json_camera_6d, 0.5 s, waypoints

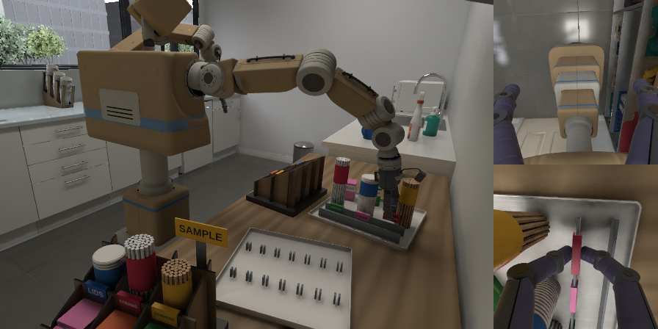R 422 146 871, 18 94 28, -62 33 -71, 3, tips 0 -9 145, 0 10 146. L -156 -252 1338, -3 95 32, 85 19 -49, 126, tips 0 75 146, 0 -74 147. Base. Camera 1309, 3 -95 -32
{"right": {"position": [0.422, 0.146, 0.871], "rotation": [0.762, 0.049, -0.646, -0.622, 0.333, -0.709], "gripper": 0.003, "thumb": [0.000, -0.009, 0.145], "index": [0.000, 0.010, 0.146]}, "left": {"position": [-0.156, -0.252, 1.338], "rotation": [0.525, -0.260, 0.811, 0.851, 0.191, -0.489], "gripper": 0.126, "thumb": [0.000, 0.075, 0.146], "index": [0.000, -0.074, 0.147]}, "base": [0.000, 0.000, 0.000]}

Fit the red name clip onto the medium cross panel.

{"right": {"position": [0.416, 0.072, 0.853], "rotation": [0.738, 0.068, -0.671, -0.654, 0.318, -0.687], "gripper": 0.000, "thumb": [0.000, 0.011, 0.134], "index": [0.000, -0.022, 0.126]}, "left": {"position": [-0.156, -0.252, 1.338], "rotation": [0.525, -0.260, 0.810, 0.851, 0.191, -0.490], "gripper": 0.126, "thumb": [0.000, 0.075, 0.146], "index": [0.000, -0.074, 0.147]}, "base": [0.000, 0.000, 0.000]}
